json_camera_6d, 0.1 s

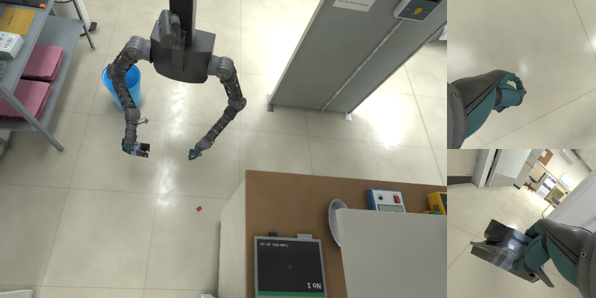R -575 -13 1690, -17 56 81, -12 81 -58, 30, tips 16 23 125, 21 67 126, 4 68 125, -12 62 121. L -273 41 1923, -94 15 29, -33 -38 -87, 0, tips 33 -78 94, 28 -110 121, 6 -40 64, -10 -37 59. Base. Camera 1910, 15 -41 -90
{"right": {"position": [-0.575, -0.013, 1.690], "rotation": [0.979, 0.194, 0.068, -0.120, 0.808, -0.577], "gripper": 0.030, "thumb": [0.016, 0.023, 0.125], "index": [0.021, 0.067, 0.126], "middle": [0.004, 0.068, 0.125], "ring": [-0.012, 0.062, 0.121]}, "left": {"position": [-0.273, 0.041, 1.923], "rotation": [0.017, 0.915, -0.404, -0.328, -0.377, -0.866], "gripper": 0.000, "thumb": [0.033, -0.078, 0.094], "index": [0.028, -0.110, 0.121], "middle": [0.006, -0.040, 0.064], "ring": [-0.010, -0.037, 0.059]}, "base": [0.000, 0.000, 0.000]}

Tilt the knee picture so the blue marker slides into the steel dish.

{"right": {"position": [-0.606, -0.015, 1.648], "rotation": [0.976, 0.208, 0.062, -0.131, 0.794, -0.593], "gripper": 0.015, "thumb": [0.016, 0.029, 0.124], "index": [0.021, 0.064, 0.125], "middle": [0.004, 0.065, 0.124], "ring": [-0.012, 0.062, 0.121]}, "left": {"position": [-0.274, 0.041, 1.923], "rotation": [0.017, 0.915, -0.404, -0.328, -0.377, -0.866], "gripper": 0.000, "thumb": [0.032, -0.079, 0.095], "index": [0.029, -0.110, 0.121], "middle": [0.005, -0.039, 0.064], "ring": [-0.010, -0.037, 0.059]}, "base": [0.000, 0.000, 0.000]}
